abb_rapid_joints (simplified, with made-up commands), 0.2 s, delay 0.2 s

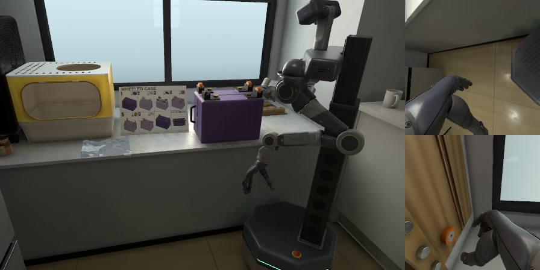R joints 76 56 -71 60 0 -63 14, 415 -726 772, -43 -57 -71, 80 -60 0, 44, tips 15 6 124, 15 87 126, 6 44 74, -10 40 66, -21 39 59. L joints -13 -57 17 128 0 -62 -1, 128 305 656, -44 26 -86, -90 -4 44, 96, tips 15 12 123, 21 -106 124, 4 -106 125, -13 -107 122, -28 -104 102. Torso joints 485. Base. Camera -150 1357 1392, 44 -80 -41, -87 -50 3
T_ROB_R: MoveAbsJ [76.3,56.2,-71.1,59.6,-0.4,-62.8,14.3], v10, fine, tool0;
T_ROB_R: g_MoveTo 44.0;
T_ROB_R: Set_thumb [14.5,6.4,124.3];
T_ROB_R: Set_index [14.8,86.8,125.5];
T_ROB_R: Set_middle [6.2,44.0,73.8];
T_ROB_R: Set_ring [-9.9,40.4,66.3];
T_ROB_R: Set_little [-21.3,38.8,59.5];
T_ROB_L: MoveAbsJ [-13.0,-56.7,17.0,128.1,-0.1,-62.5,-1.2], v10, fine, tool0;
T_ROB_L: g_MoveTo 96.0;
T_ROB_L: Set_thumb [15.1,12.1,123.1];
T_ROB_L: Set_index [21.1,-105.7,124.2];
T_ROB_L: Set_middle [4.0,-106.2,125.3];
T_ROB_L: Set_ring [-12.5,-106.9,121.6];
T_ROB_L: Set_little [-28.1,-104.4,102.2];
Set_torso [485.0];
Set_base [0.0,0.0,0.0];

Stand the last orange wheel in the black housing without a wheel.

T_ROB_R: MoveAbsJ [76.4,56.6,-71.2,60.2,0.0,-63.4,14.1], v20, fine, tool0;
T_ROB_R: g_MoveTo 44.5;
T_ROB_R: Set_thumb [14.5,6.5,124.3];
T_ROB_R: Set_index [14.9,86.8,125.5];
T_ROB_R: Set_middle [6.2,44.1,73.6];
T_ROB_R: Set_ring [-9.9,40.6,66.4];
T_ROB_R: Set_little [-21.0,38.8,59.5];
T_ROB_L: MoveAbsJ [-13.1,-57.1,17.1,129.0,0.0,-63.0,-1.2], v20, fine, tool0;
Set_torso [472.9];
